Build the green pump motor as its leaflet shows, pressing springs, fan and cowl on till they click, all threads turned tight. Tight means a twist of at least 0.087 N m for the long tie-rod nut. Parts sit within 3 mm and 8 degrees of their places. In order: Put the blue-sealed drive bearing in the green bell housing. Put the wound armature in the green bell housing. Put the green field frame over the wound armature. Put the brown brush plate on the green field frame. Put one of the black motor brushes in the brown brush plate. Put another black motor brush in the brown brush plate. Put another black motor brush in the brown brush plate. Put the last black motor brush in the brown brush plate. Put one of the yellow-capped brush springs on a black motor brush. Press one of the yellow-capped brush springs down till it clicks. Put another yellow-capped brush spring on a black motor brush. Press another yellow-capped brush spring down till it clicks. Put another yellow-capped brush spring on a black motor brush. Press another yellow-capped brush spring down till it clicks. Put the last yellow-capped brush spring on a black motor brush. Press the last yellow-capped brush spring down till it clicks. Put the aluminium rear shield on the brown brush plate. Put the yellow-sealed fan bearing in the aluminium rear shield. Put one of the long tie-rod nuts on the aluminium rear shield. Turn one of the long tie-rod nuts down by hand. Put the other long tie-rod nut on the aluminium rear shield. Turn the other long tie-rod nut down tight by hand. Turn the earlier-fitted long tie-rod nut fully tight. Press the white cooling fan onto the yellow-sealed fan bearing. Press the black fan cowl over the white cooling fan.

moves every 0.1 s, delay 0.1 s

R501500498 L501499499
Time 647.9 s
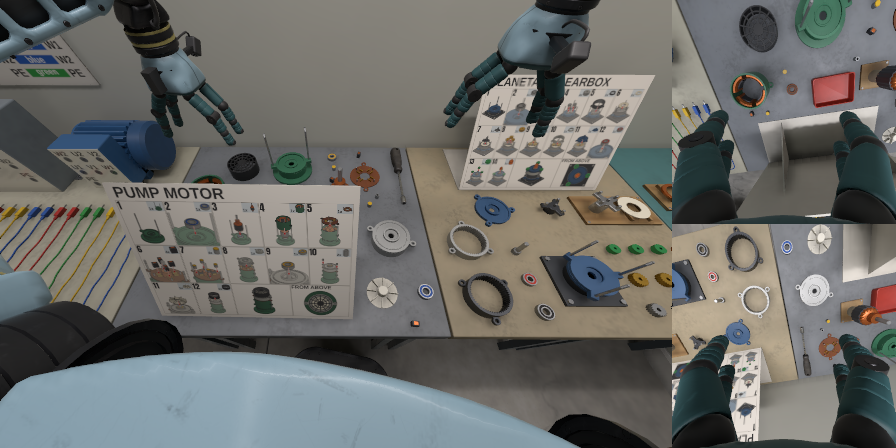C556 R563554338500600500402500520112t519434631i519566631m481566631r481434631e596514270 L433570354500600500598500481112t519566631i519434631m481434631r481566631e392528290 E511556

R501498498 L501497499
R500493499e499494502 L501492499e501493501
R500485499e499486502 L500485498e501485501
R500477499e499478502 L500477498e501477501
R501471498e498473501 L500471498e501473501
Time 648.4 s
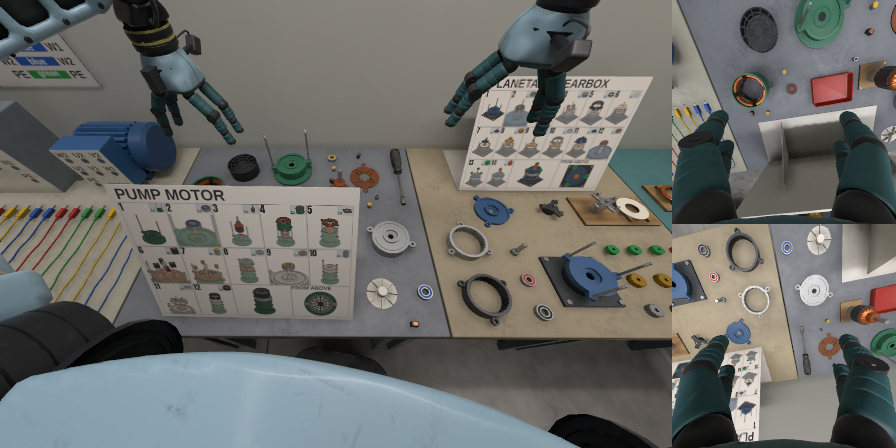C556 R563554338500600500402500519112t519434631i519566631m481566631r481434631e596514270 L433570354500600500598500481112t519566631i519434631m481434631r481566631e392528290 E511556

R501467498e497471501 L501466498e502471502
R501467498e497472501 L501467499e503471502
R500471499e498474501 L501471499e502473502
R500474499e499475501 L500474499e501473501
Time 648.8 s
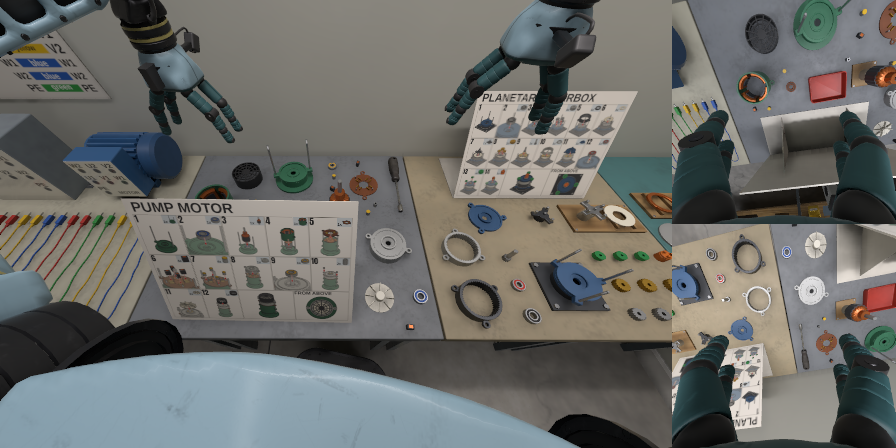C556 R563553338500600500402500519112t519434631i519566631m481566631r481434631e596513270 L433569354500600500598500481112t519566631i519434631m481434631r481566631e392527291 E511556

R501475499e500475501 L500474499e501473501
R501473498e499474501 L500473498e501473501
R501473498e499475501 L501473498e501474501
R501474498e499475501 L501474498e501475501
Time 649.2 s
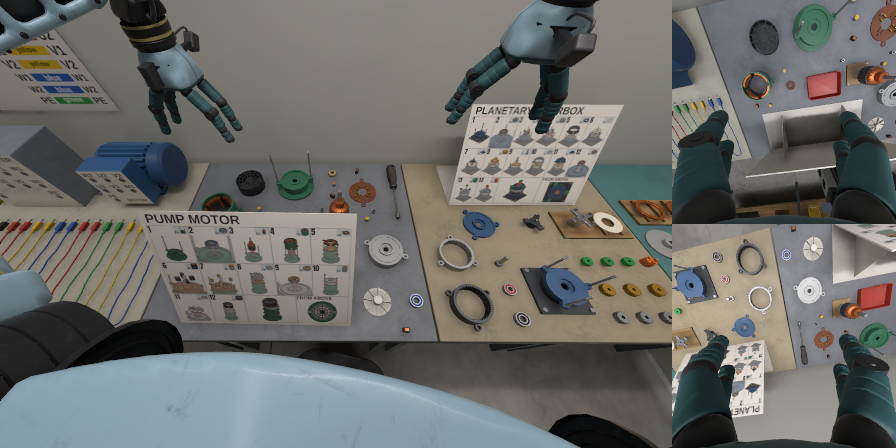C556 R563553338500600500402500519112t519434631i519566631m481566631r481434631e596513270 L433569354500600500598500481112t519566631i519434631m481434631r481566631e393527290 E511556

R500474498e499475502 L501474499e501474502
R500474499e499474502 L500474499e501473501
R500475499e500474502 L500474499e501473501
R501479499e501475501 L500478498e500474501
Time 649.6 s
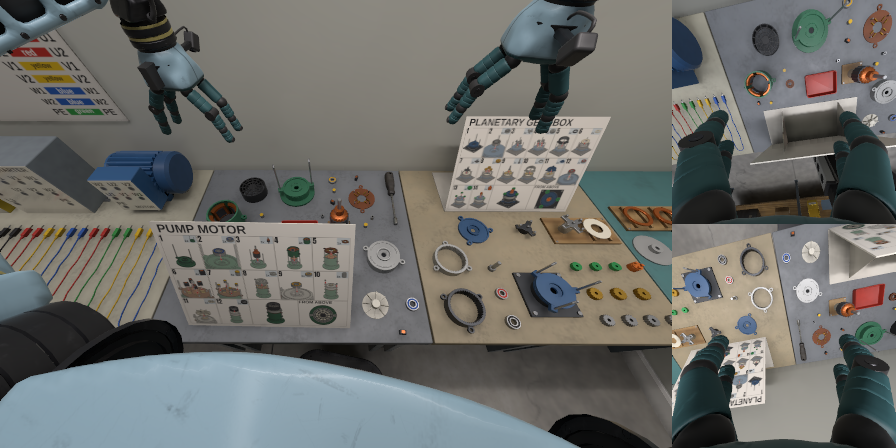C556 R563553338500600500402500519112t519434631i519566631m481566631r481434631e596513270 L433569354500600500598500481112t519566631i519434631m481434631r481566631e393527291 E511556

R501486498e501483501 L501485498e500482501
hold
hold
hold
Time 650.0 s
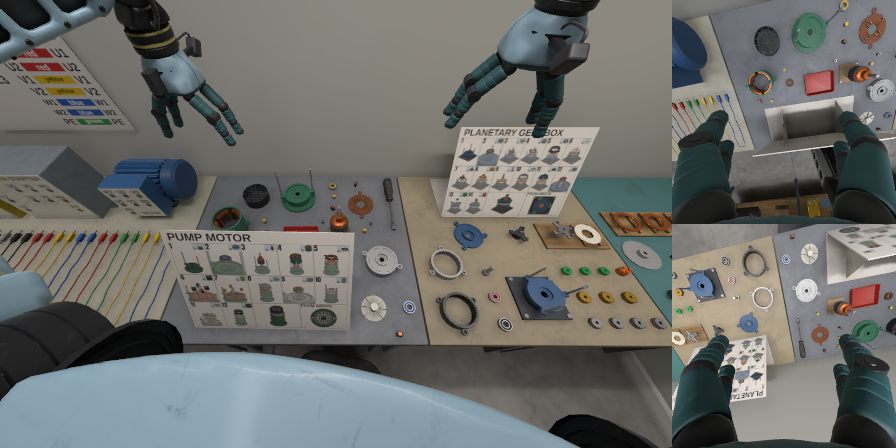C556 R563555338500600500402500519112t519434631i519566631m481566631r481434631e596514270 L433571354500600500598500481112t519566631i519434631m481434631r481566631e392528291 E511556

E499500
E484500
E456501
E422502
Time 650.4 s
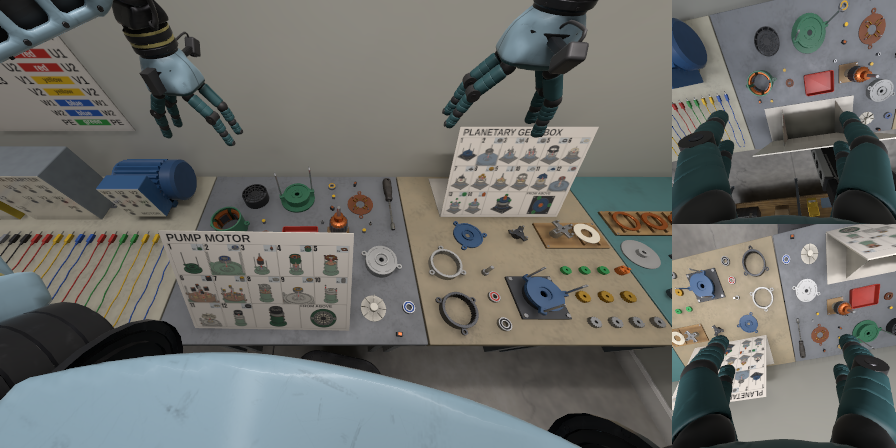C556 R562555339500600500402500518112t519434631i519566631m481566631r481434631e596514271 L432570353500600500598500482112t519566631i519434631m481434631r481566631e391528289 E510556

E396503
E387503
E398503
E427502
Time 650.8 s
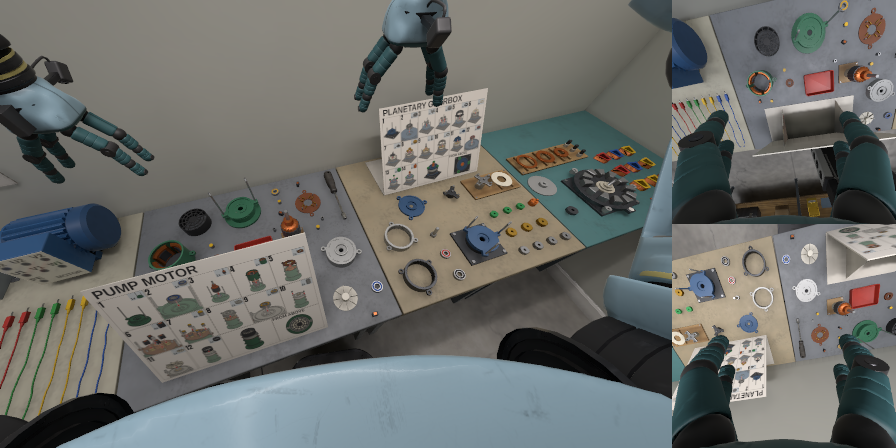C557 R519554354500600500402500481112t519434631i519566631m481566631r481434631e576514304 L393570321500600500598500519112t519566631i519434631m481434631r481566631e379528246 E489557

hold
hold
hold
hold
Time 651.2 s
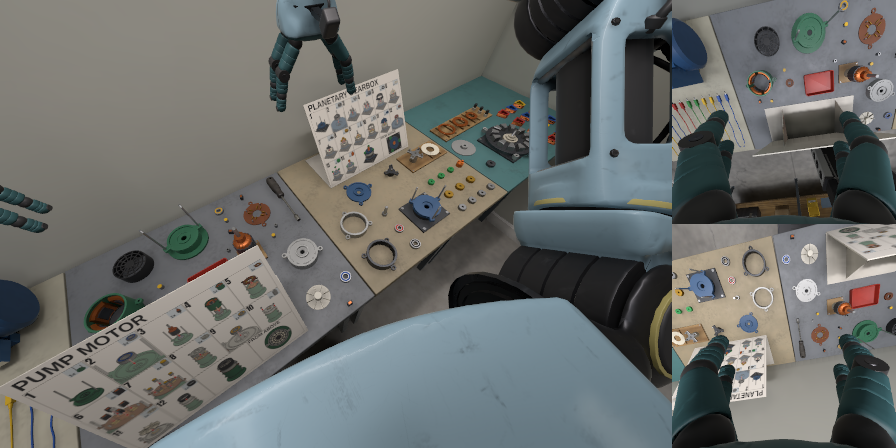C557 R489554356500600500409500458112t519434631i519566631m481566631r481434631e556514320 L375570292500600500591500542112t519566631i519434631m481434631r481566631e379528216 E475557

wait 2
R501500497t500501500i500499500m500499500r500501500 L501499498500499500500
R499501488500498500500t500512500i500488500m500488500r500512500 L501495494500493500500
R497505478500495500500 L501492488500485500500
R498519468500490500500t500511499i500489499m500489499r500511499 L501493482500475500500
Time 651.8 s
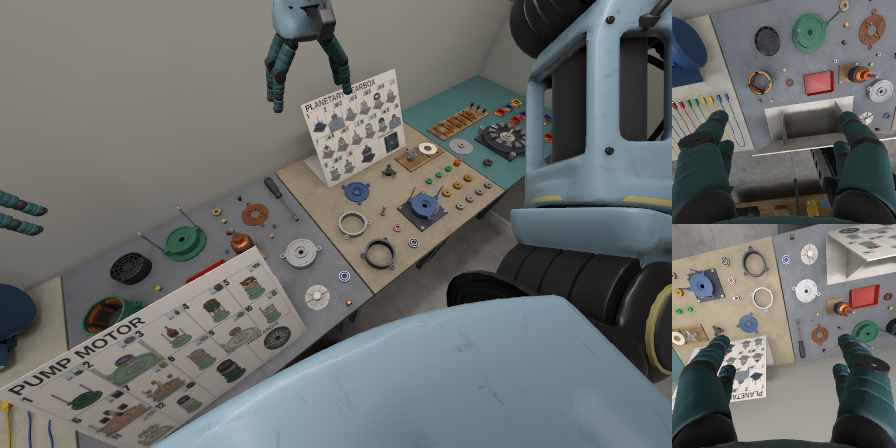C557 R488554355500600500410500457109t519438632i519563632m481563632r481437632e556514321 L374570291500600500589500545112t519566631i519434631m481434631r481566631e379528215 E474557

R501535462500485500500t500511499i500490499m500490499r500510499 L501498477500468500500
R507549461500479500500t500512500i500489500m500489500r500511500 L501503477500464500500
R512555463499475501500t500513500i500488500m500488500r500512500 L502507479500463500500
R516559467499472501500t500513500i500488500m500488500r500512500 L502509482500462500500
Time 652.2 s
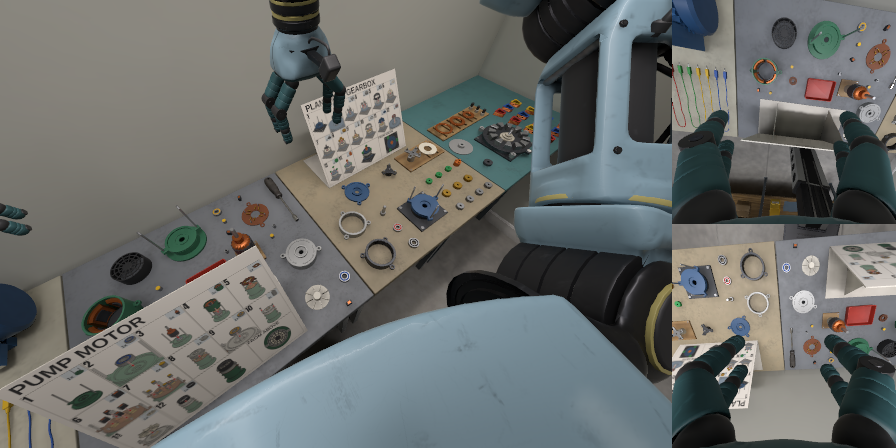C557 R488564344501600501418501443079t519454631i519548631m481548631r481452631e561516322 L374569285500600500569499572112t519566631i519434631m481434631r481566631e379530210 E474557

R519560470499470500500t500505500i500488500m500488500r500512500 L502511484499462500500e500506485
R520561472500468500500t500505500i500495500m500495500r500505500e519522505 L502512485499462500500
R521561474500467500500i500495500m500495500r500505500e517522504 L502513485499462500500
R520561475499467500500t500509499i500489498m500489498r500511498e514524505 L502513485500462500500
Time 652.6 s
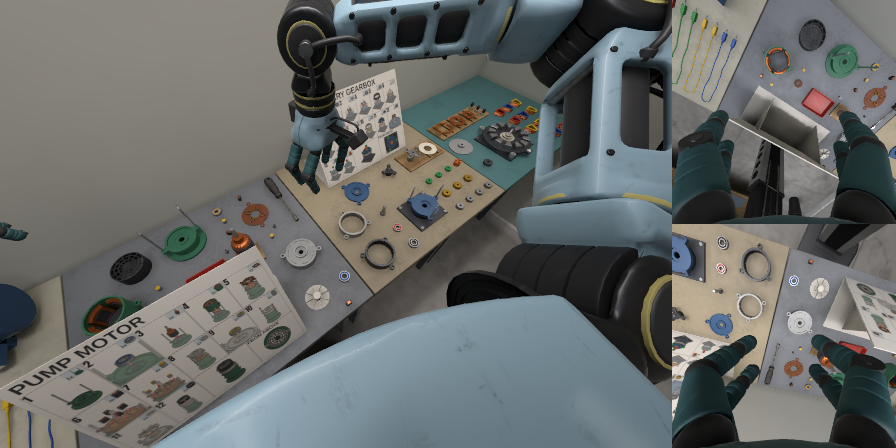C557 R493585333500600501442501418055t519464631i519536631m481536631r481464631e569523323 L374572279500600500531500595112t519566631i519434631m481434631r481566631e378533204 E474557

R520561476499467500500t500501500i500497500m500497500r500503500e512524505 L502515485500462500500
R520562478499467500500e509525505 L503517486500463500500
R519563480500468500500i500503501m500503501r500497501e506524505 L504518487500465500500
R518564481500470500500e501525506 L504517489500471500500
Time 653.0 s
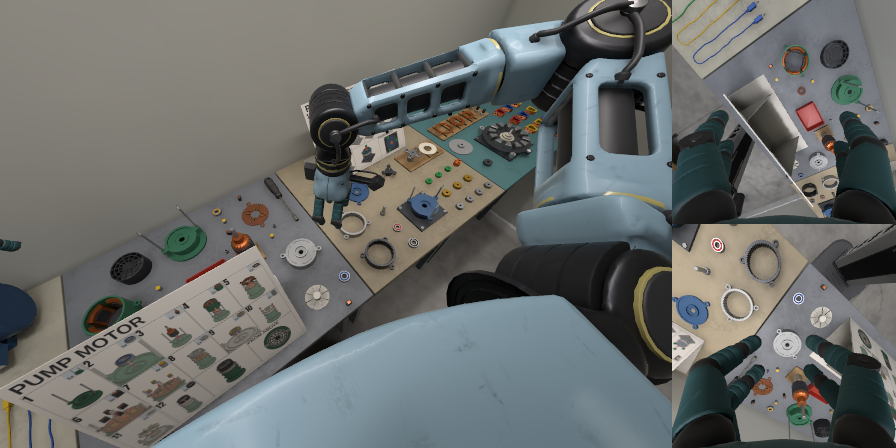C557 R499607325500600500478500402047t519468631i519531631m481531631r481469631e573532325 L374578274500600500486500599112t519566631i519434631m481434631r481566631e378537199 E474557

R517564481500472500500e497527506 L503515491500478500500
R515565482500476500500e497534507 L502510494499487500500
R512565482500479501500e497544505
R509564483500485501500e495546504 Le499501502
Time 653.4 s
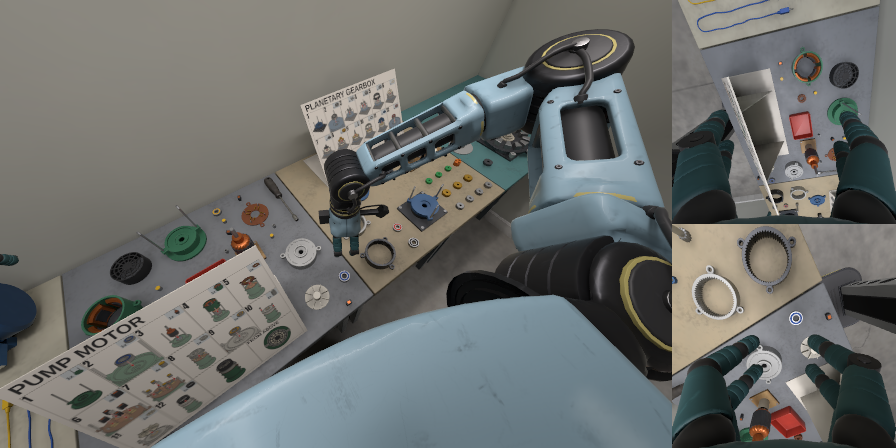C557 R505632318501600500516500401049t519467631i519532631m481532631r481468631e573545328 L375584271500600500457500590112t519566631i519434631m481434631r481566631e378541195 E474557

R507562483501491501500
R504551485
R501539487
R500523491500500500500e494518500
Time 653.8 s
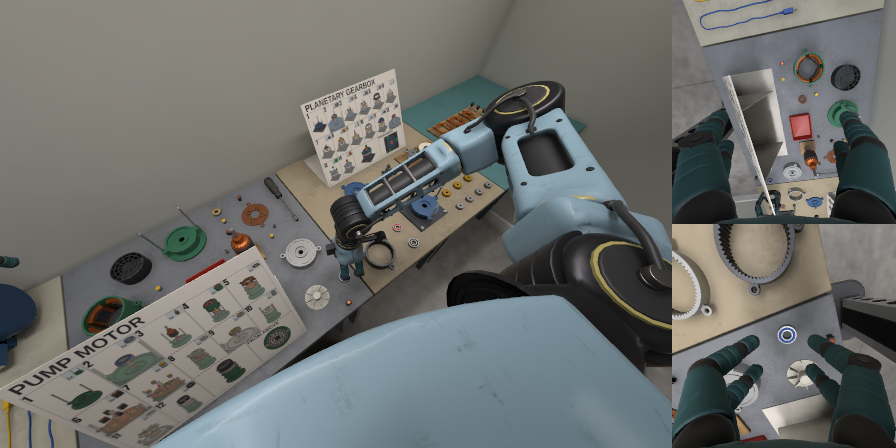C557 R507651313500600500527500404049t519467631i519533631m481532631r481467631e570555329 L375584271500600500457500590112t519566631i519434631m481434631r481566631e378542195 E474557

hold
hold
hold
hold
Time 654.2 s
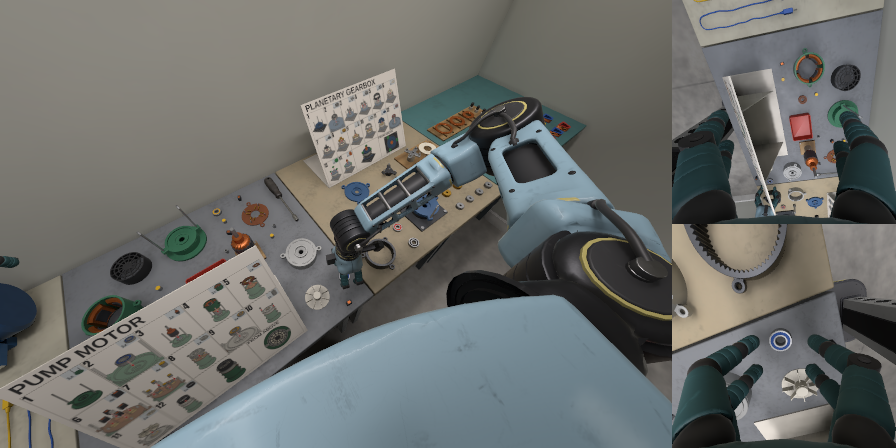C557 R507656311500600500527500404049t519467631i519533631m481533631r481467631e569560329 L375584271500600500457500590112t519566631i519434631m481434631r481566631e378542196 E474557

hold
hold
R502499500 L502499499
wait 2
L502499499
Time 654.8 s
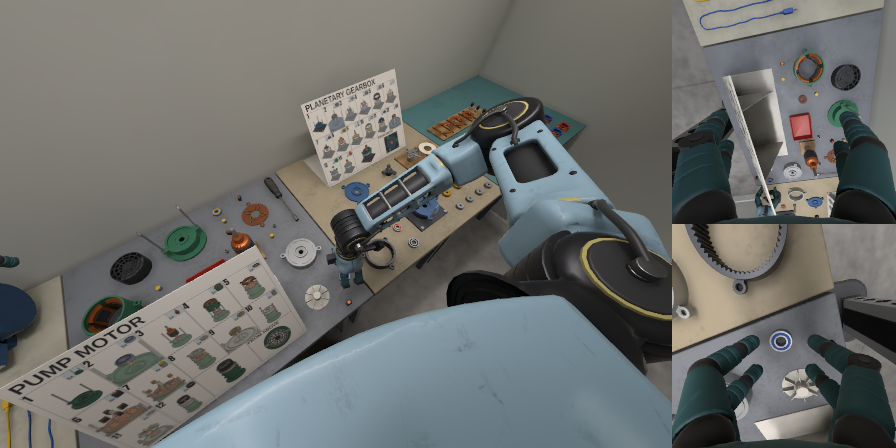C557 R507656311500600500527500404049t519467631i519533631m481533631r481467631e569560329 L375584271500600500457500590112t519566631i519434631m481434631r481566631e378542196 E474557

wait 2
R499511501
R497522502
R497530502
R499530501
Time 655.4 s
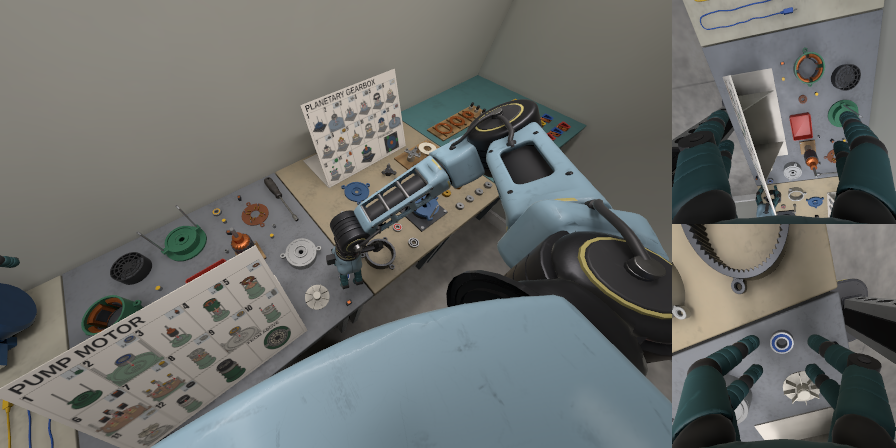C557 R506659312500600500527500404049t519467631i519533631m481533631r481467631e567561329 L375583271500600500457500590112t519566631i519434631m481434631r481566631e378542196 E474557

R500524500
R501517499501500501500
R501509499
hold
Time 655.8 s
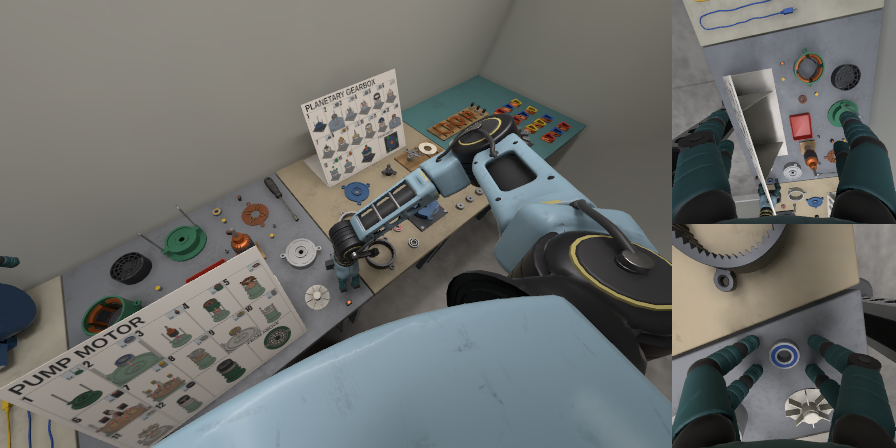C557 R506668312500600500527500404049t519467631i519533631m481533631r481468631e564567328 L375584271500600500457500590112t519566631i519434631m481434631r481566631e378542195 E474557

Ri500501500m500501500
hold
Ri500502500m500502500
hold
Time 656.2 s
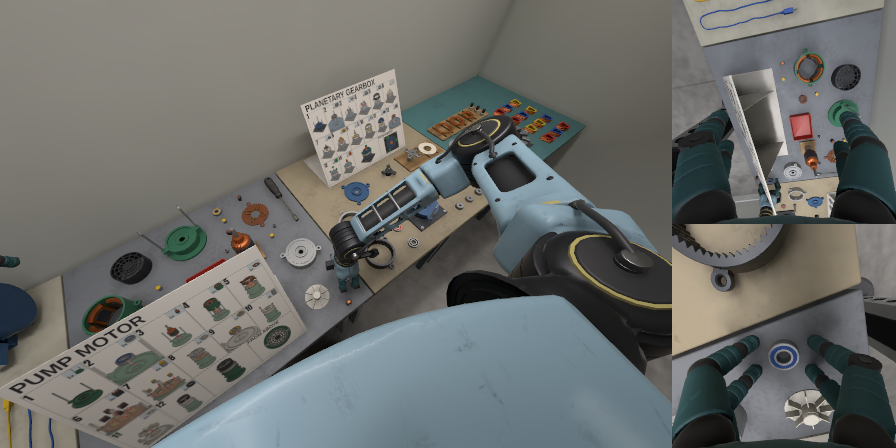C557 R506668313500600500527500404049t519467631i519532631m481532631r481467631e564567329 L375584271500600500457500590112t519566631i519434631m481434631r481566631e378542196 E474557

R502502499
R502500499
R502499499i500502501
Rm500502501
Rr500499500
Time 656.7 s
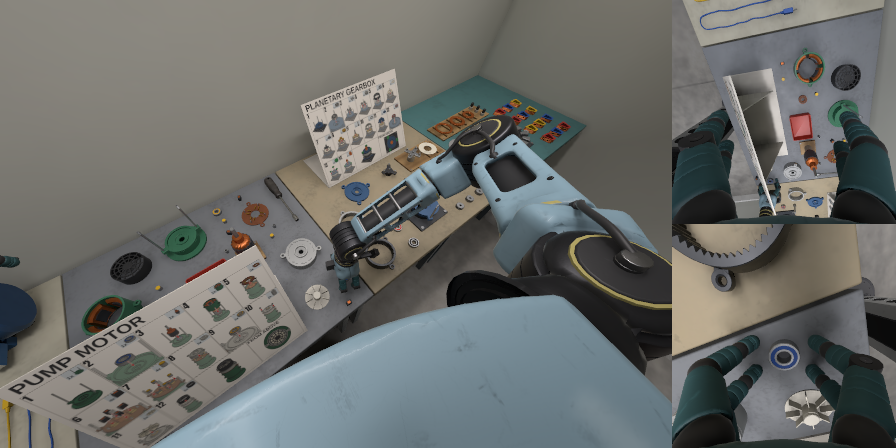C557 R506668312500600500527500404049t519467631i519533631m481533631r481467631e565567328 L375584271500600500457500590112t519566631i519434631m481434631r481566631e378542196 E474557

Rm500500501
Rm500499500
hold
Rt500505500i500495500m500494499r500505500
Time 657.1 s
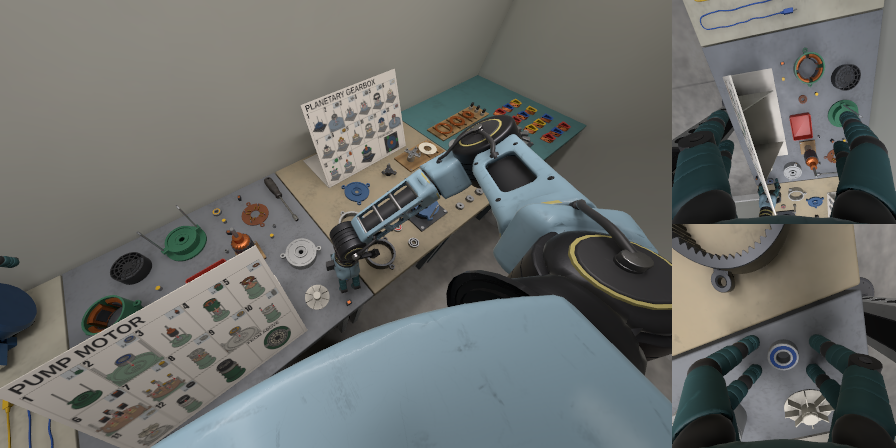C557 R506668312500600500527500404051t519467631i519534632m481533632r481466631e565567328 L375583271500600500457500590112t519566631i519434631m481434631r481566631e378542196 E474557

hold
Rt500505500i500495500m500495500r500505500
Rt500505500i500494500m500495500r500505500
Rt500505500i500494500m500495500r500505500
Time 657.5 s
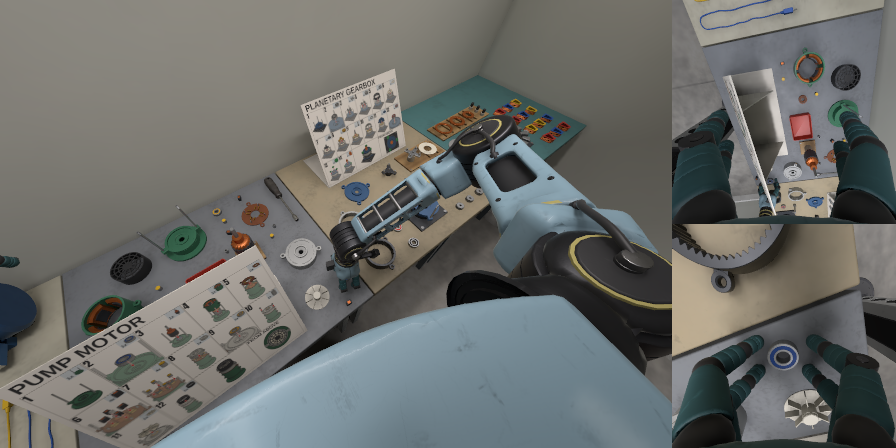C557 R506668312500600500527500404042t519472631i519531632m481528631r481471631e565567328 L375583271500600500457500590112t519566631i519434631m481434631r481566631e378542196 E474557

Rt500505500i500494500m500495500r500506500
Rt500505500i500494499m500495500r500506500
Rt500505500i500494499m500495500r500506500
Rt500505500i500494500m500495500r500506500
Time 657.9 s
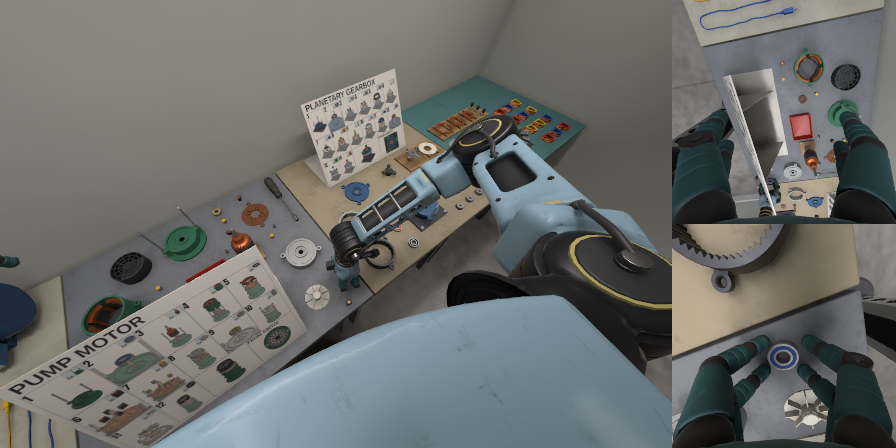C557 R506668312500600500527500404030t519479631i519524631m481522631r481478631e565567328 L375583271500600500457500590112t519566631i519434631m481434631r481566631e378542196 E474557

Rt500505500i500495500m500495500r500506500
Rt500505500i500495500m500495500r500506500
Rt500505500i500495500m500495500r500506500
Rt500505500i500495500m500495500r500506500
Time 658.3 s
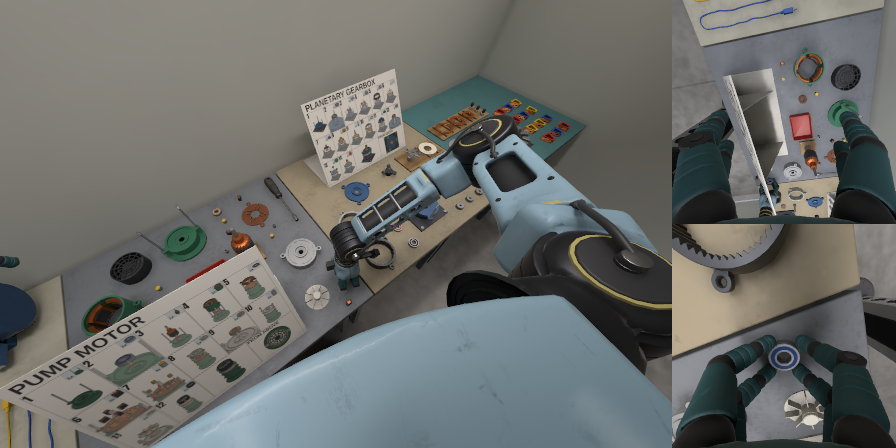C557 R506668312500600500527501404018t519485631i519518631m481517631r481484631e565567328 L375583271500600500457500590112t519566631i519434631m481434631r481566631e378542196 E474557

Rt500499500i500495500m500501500r500506500
Rt500503499i500496499m500496499r500505498
Rt500509496i500487495m500486494r500514494
Rt500515493i500480490m500477489r500521489
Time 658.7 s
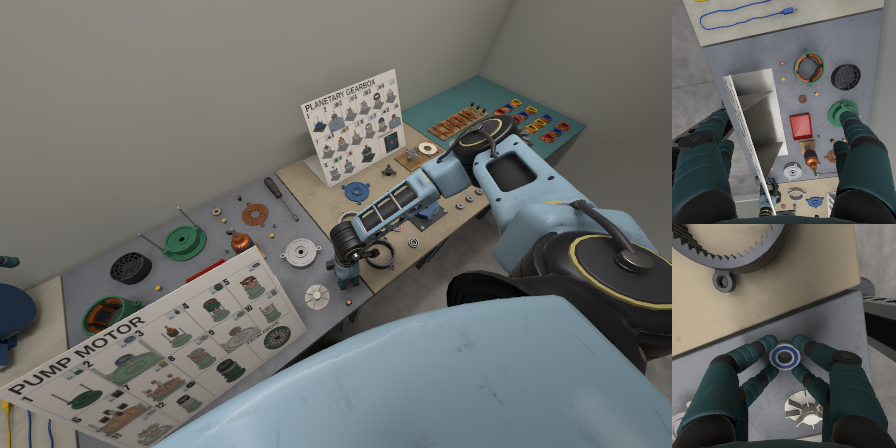C557 R506668312500600501527501404013t519486631i519516631m481516631r481487632e565567328 L375583271500600500457500590112t519566631i519434631m481434631r481566631e378542196 E474557

Rt500515493i500477489m500475488r500523488
R501498500i500478489m500477489
R501487501i500478489m500479490
R503475504500501500500m500482491
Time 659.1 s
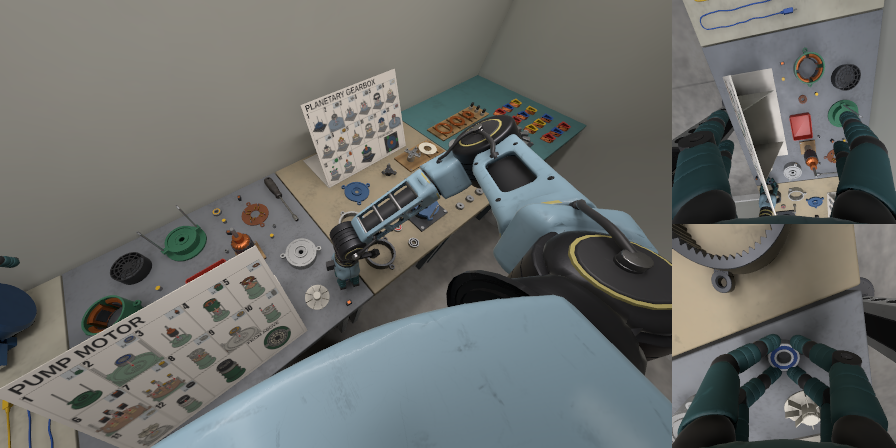C557 R506668312500600500527500404009t520489630i519514630m481510630r481490630e565567328 L375583271500600500457500590112t519566631i519434631m481434631r481566631e378542196 E474557

R509465515500504500500
R515460528500508500500
R519459541500514500500
R520461549500518500500 L502499499
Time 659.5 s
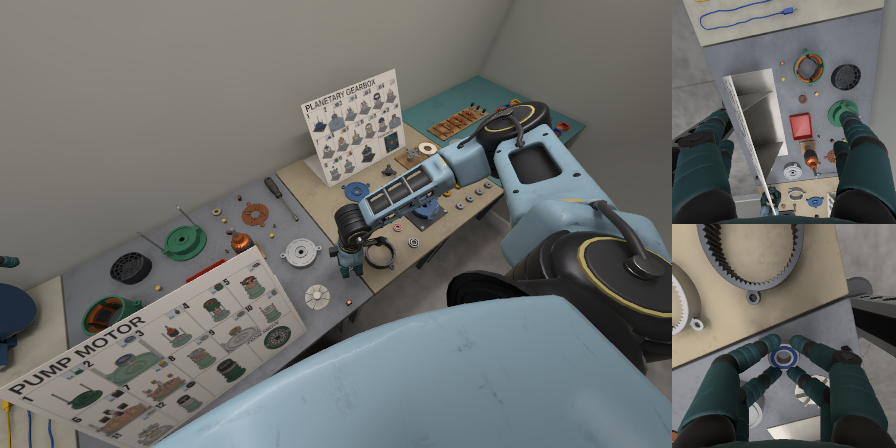C557 R509656318500600501521501402008t520490630i519514630m481510630r481490630e572561328 L376584271500600500457500590112t519566631i519434631m481434631r481566631e378542196 E474557

R519463552500521500500
R519465553500522500500
R518466551500523500500
R517467550500524500500
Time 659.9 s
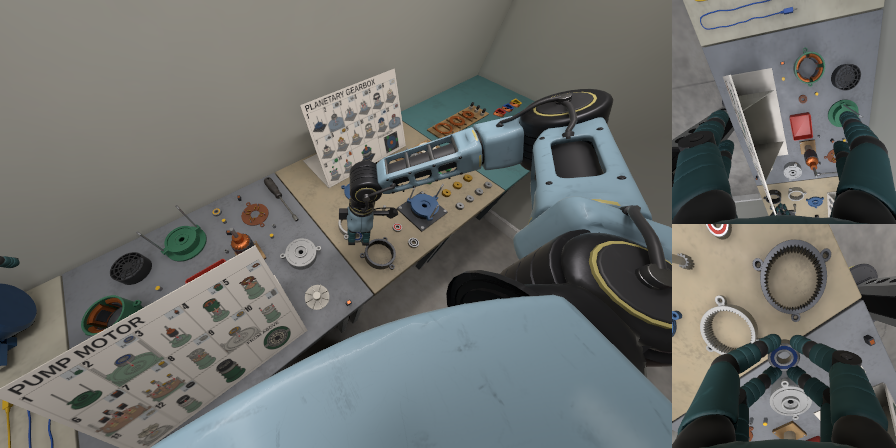C557 R515644336499600500497500400008t520490630i519514630m481510630r481490630e582554324 L375583271500600500457500590112t519566631i519434631m481434631r481566631e378542195 E474557

R517467550500524500500i501477489m501482491r501520490
R518467551500524500500
R519465552501523500500e501488499
R521464551501522499500
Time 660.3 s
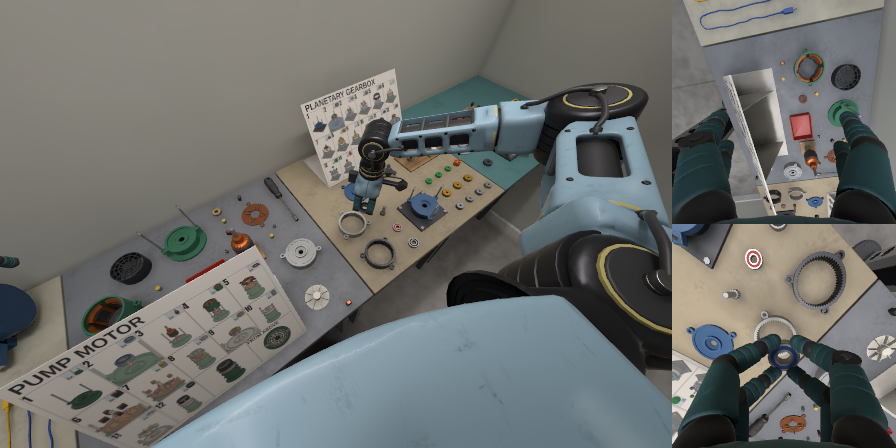C557 R521632354499600500468500405008t520490630i519514630m481510630r481490630e586551322 L375583271500600500457500590112t519566631i519434631m481434631r481566631e378542195 E474557

R521462550501519499500t498512495i501478489m501482491r501520490
R521463547501516500500
R519469538500510500500i501477489m501482491r501520490
R516475529i501477488m501482491r501520490
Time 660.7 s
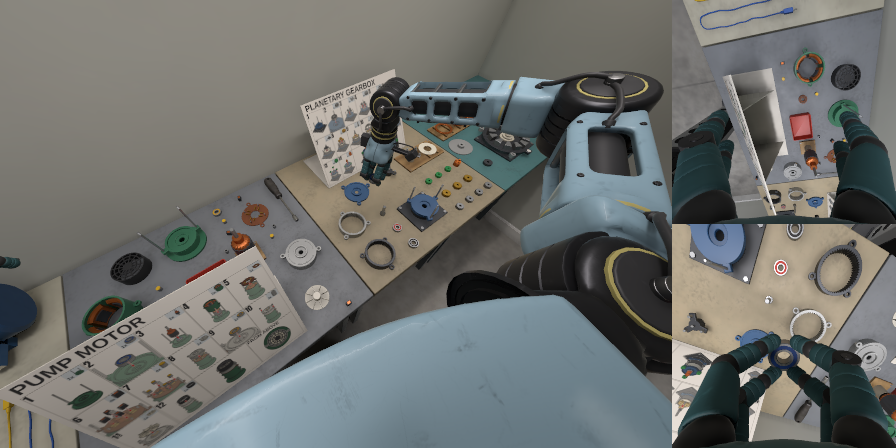C557 R528620371499600500448500414008t520489630i519514630m481510630r481490630e586547322 L375584271500600500457500590112t519566631i519434631m481434631r481566631e378542195 E474557

R511485516i501477488m501482491r501520490
Ri501478488m501482491r501520490
Ri502478488m502482491r502520489
Ri502478489m502482491r502520490
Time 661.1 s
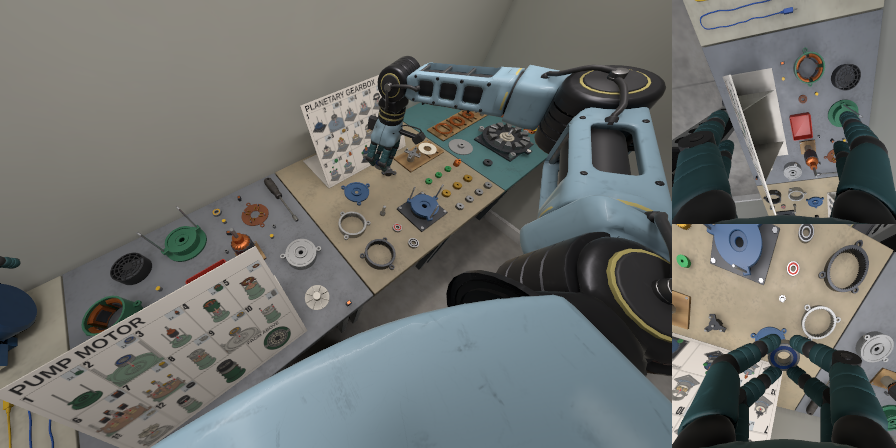C557 R532615377499600500446500416008t520489630i519514630m481510630r481490630e585546322 L376584271500600500457500590112t519566631i519434631m481434631r481566631e378542195 E474557

Ri502478489m502482491r502520490
R500500499501500500500t497513494i502478489m502482491r502520490
Ri502478488m502483491r502520489
Ri502478488m502482491r502520489
Ri502478489m502482491r502520490
Ri502478489m502482491r502520490
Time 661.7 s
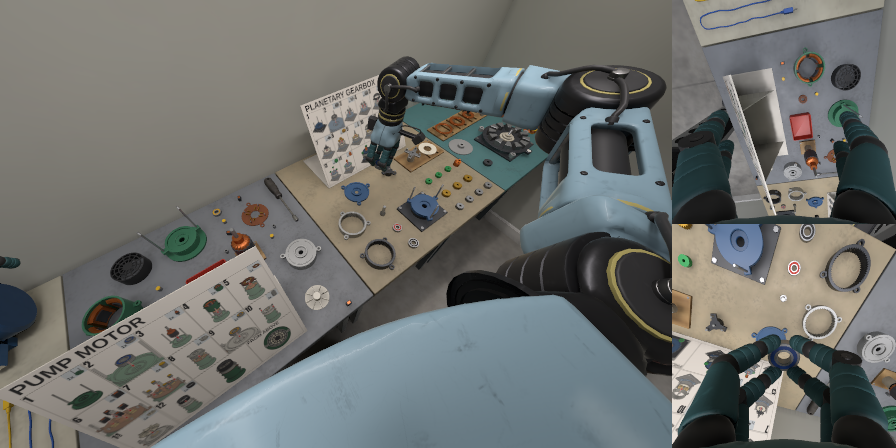C557 R532615377500600501446501416008t520489630i519513630m481510630r481490630e585546322 L376584271500600500457500590112t519566631i519434631m481434631r481566631e378542195 E474557

Ri502478489m502482491r502520490
R501499498i502478489m502482491r502520490
Ri502478489m502482491r502520490
Ri502478488m502482491r502520489
Ri502478488m502482491r502520489
Ri502478488m502482491r502520489
Ri502478489m502482491r502520490
Ri502478489m502482491r502520490
Ri502478489m502482491r502520490 B500501503
Ri502478488m503482491r502520489 B502503510
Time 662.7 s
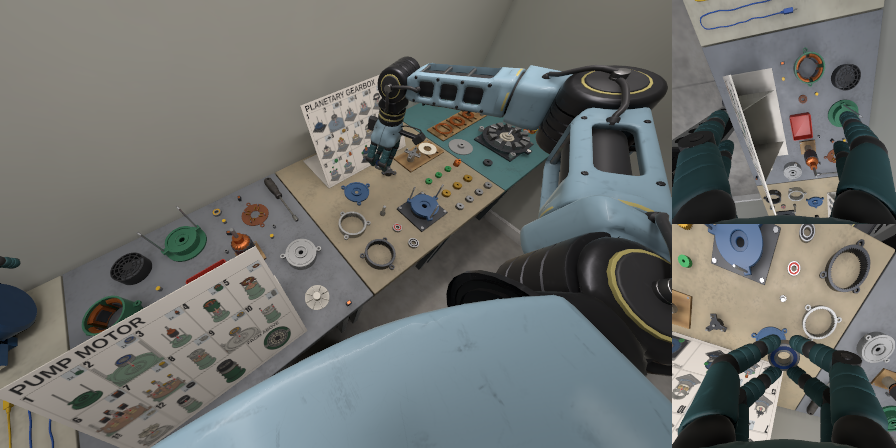C557 R532615376500600501446501416008t520489630i519513630m481510630r481490630e585546322 L375584271500600500457500590112t519566631i519434631m481434631r481566631e378542195 E474557

Ri502478488m503482491r503520489 B504506522
Ri503478488m503483491r503520489 B507509534
R497499499i503478488m503483491r503520489 B508513545
Ri503478488m503482491r503520489 B510516554
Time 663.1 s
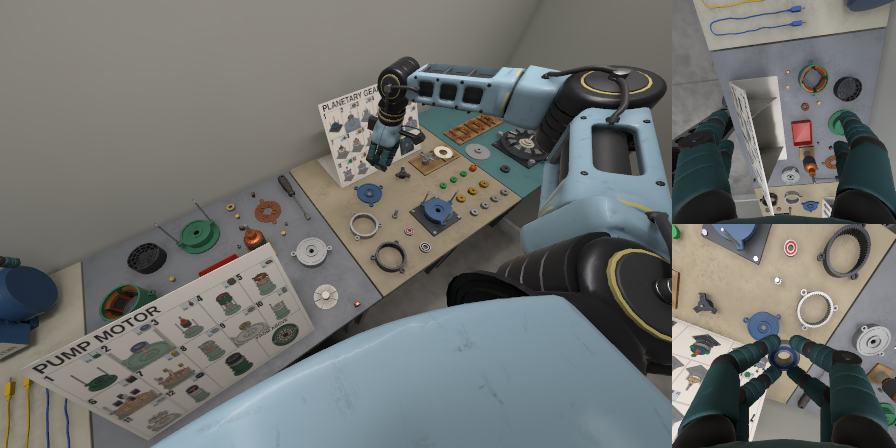C557 R531615377499600501446500416008t520489630i519513630m481511630r481490630e586546321 L375583271500600500457500590112t519566631i519434631m481434631r481566631e377542197 E474557

Ri503478489m503482491r503520490 B511518563
Ri503478489m503482491r503520490 B512519570
Ri503478488m503482491r503520489 B513521575
Ri503478488m503482491r503520489 B513523578
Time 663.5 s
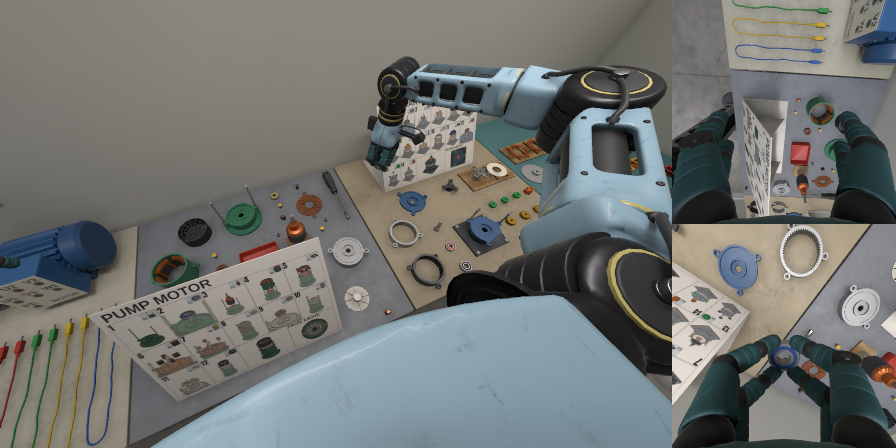C557 R532615376500600501446500416008t520489630i519513630m481511630r481490630e589546319 L376584271500600500457500590112t519566631i519434631m481434631r481566631e378542198 E474557

Ri503478488m503482491r503520489 B514523580
Ri503478488m503482491r503520489 B514523580
Ri503478488m503482491r503520489 B513523579
Ri503478488m503482491r503520489 B512522575
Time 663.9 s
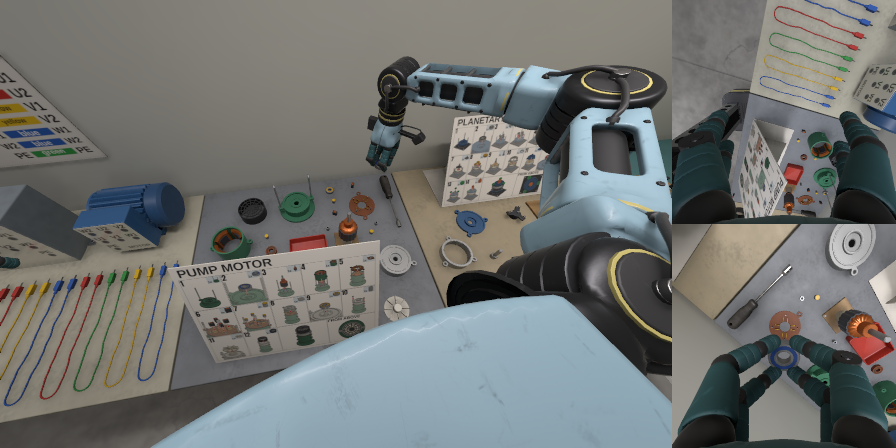C557 R532615376500600501446500416008t520489630i519513630m481511630r481490630e590546319 L376584271500600500457500590112t519566631i519434631m481434631r481566631e379542198 E474557

Ri503478488m503482491r503520489 B512520570
Ri503478488m503482491r503520489 B511517562
Ri503478488m503482491r503520489 B510515554
Ri503478488m503482491r503520489 B508512544
